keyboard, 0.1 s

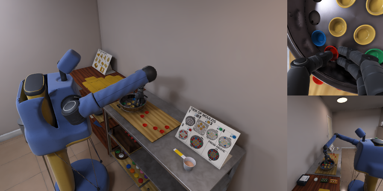R -37 1044 1469, -15 97 -20, 60 25 76, 10, tips 0 -17 176, 15 15 178, -15 15 178. Base. Camera 1093, 1 52 85, 100 -2 0

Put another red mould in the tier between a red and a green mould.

> r12
